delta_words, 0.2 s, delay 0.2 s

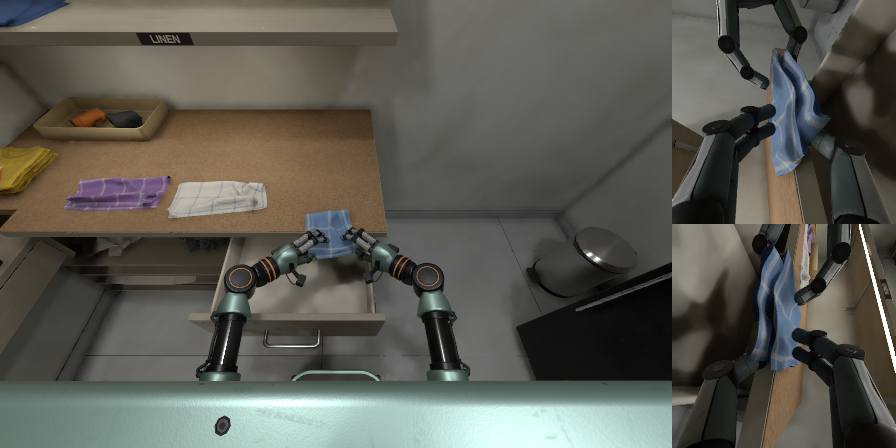R 37 609 370, -74 24 62, -18 -97 16, 16, tips 0 -17 146, 12 17 147, -12 16 147. L -42 610 363, 75 25 61, -19 97 -16, 17, tips 0 17 145, 12 -17 147, -12 -17 147. Base. Head 0 55. Camera 1425, 0 82 57, 100 0 0

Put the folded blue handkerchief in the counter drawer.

R right 2 down 7 near 2 close 15t500508500i500492500m500492500 L left 1 down 6 near 1 tipaway 0 close 15t500492500i500509500m500508500 B500500500 E500499
